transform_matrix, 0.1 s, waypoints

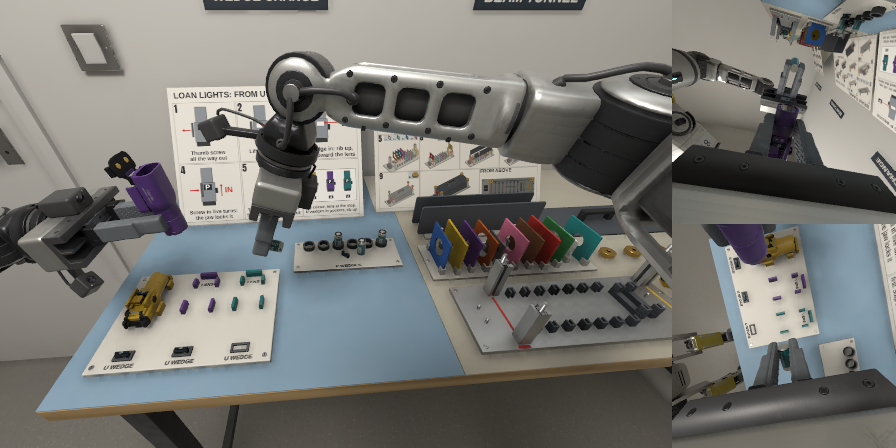R 442 59 140, 2 34 -94, 100 -3 1, 15. L 441 175 193, -3 -99 11, 100 -3 0, 28. Base. Camera 127 -10 396, 80 -9 -60, -11 -99 0
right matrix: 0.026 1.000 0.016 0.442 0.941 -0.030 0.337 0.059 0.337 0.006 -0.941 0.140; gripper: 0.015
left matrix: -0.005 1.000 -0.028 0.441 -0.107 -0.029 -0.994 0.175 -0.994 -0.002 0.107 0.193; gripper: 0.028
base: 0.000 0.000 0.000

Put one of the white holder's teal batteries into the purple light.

right matrix: 0.025 1.000 0.018 0.413 0.807 -0.031 0.590 0.092 0.590 0.000 -0.807 0.201; gripper: 0.000
left matrix: 0.000 0.999 -0.034 0.441 -0.098 -0.034 -0.995 0.176 -0.995 0.003 0.098 0.193; gripper: 0.000
